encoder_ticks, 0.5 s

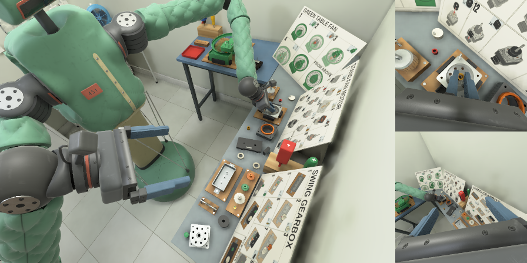R joints 59 34 -27 123 -100 78 6, 695 -61 524, 38 79 -48, 90 -43 0, 110. L joints 70 78 -98 123 -149 73 101, 640 521 43, 47 38 -80, 63 -77 0, 14. Torso joints 706. Camera 880 -112 824, -49 32 -81, 73 65 -18
2719,2434,1740,3448,914,2939,2113,110,2844,2940,932,3452,351,2876,3201,14,706

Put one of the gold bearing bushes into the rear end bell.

2719,2434,1740,3448,914,2939,2113,110,2840,2938,931,3450,347,2874,3204,7,706
